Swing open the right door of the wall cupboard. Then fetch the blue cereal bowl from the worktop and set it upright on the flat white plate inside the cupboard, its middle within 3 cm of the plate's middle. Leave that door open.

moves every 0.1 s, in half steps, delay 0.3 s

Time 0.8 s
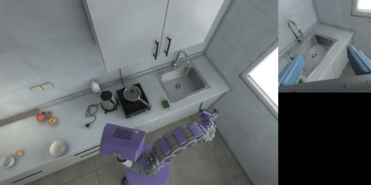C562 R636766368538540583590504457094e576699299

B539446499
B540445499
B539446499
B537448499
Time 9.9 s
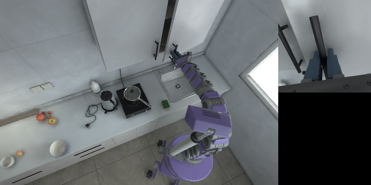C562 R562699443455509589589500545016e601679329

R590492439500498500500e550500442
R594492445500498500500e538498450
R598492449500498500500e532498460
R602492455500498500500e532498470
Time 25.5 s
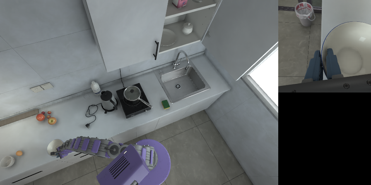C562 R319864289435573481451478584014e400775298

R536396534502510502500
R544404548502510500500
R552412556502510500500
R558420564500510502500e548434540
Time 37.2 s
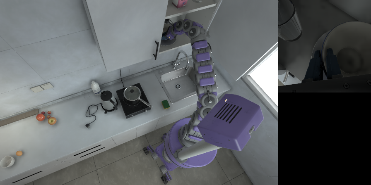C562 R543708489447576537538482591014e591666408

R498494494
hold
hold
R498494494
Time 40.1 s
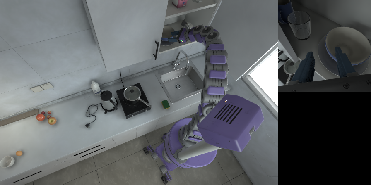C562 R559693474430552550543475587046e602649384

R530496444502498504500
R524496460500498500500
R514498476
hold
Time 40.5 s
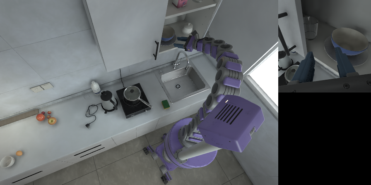C562 R567692459425537554547473584046e613647370

hold
hold
R500498496
hold
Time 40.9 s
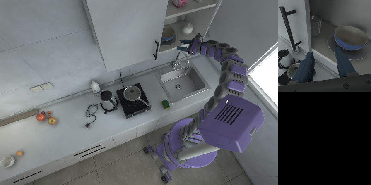C562 R571692454424537554547473584046e616646366

R500498496
hold
R500498496
R500498496
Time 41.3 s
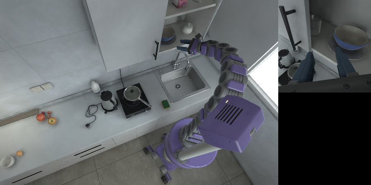C562 R571692454424537554547473584046e616646366

hold
hold
hold
hold
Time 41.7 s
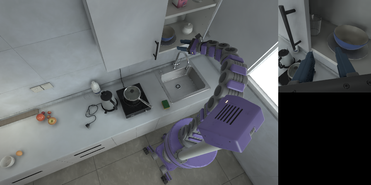C562 R571692455424537554547473584046e616647366

hold
hold
hold
hold
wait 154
done
